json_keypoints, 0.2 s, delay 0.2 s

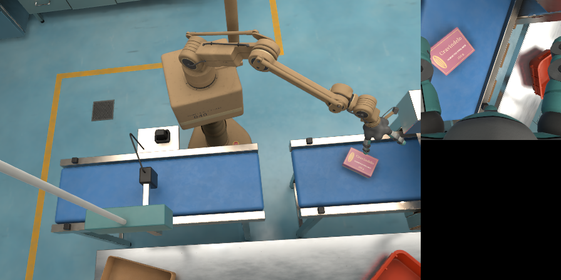R 589 669 313, 40 42 -82, 91 -31 28, 133, tips 0 -80 120, 70 40 120, -70 40 120. Camera 1004 4 1707, -40 -2 -92, 22 97 -12
{"arm": {"points": [541.3, 618.9, 411.2, 519.3, 692.1, 291.3, 658.2, 645.3, 334.5], "thumb": [0.0, -80.4, 119.6], "index": [69.5, 40.1, 119.6], "middle": [-69.5, 40.2, 119.6]}}

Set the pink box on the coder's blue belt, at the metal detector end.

{"arm": {"points": [541.2, 618.4, 369.8, 519.2, 691.6, 249.8, 658.0, 644.8, 293.1]}}
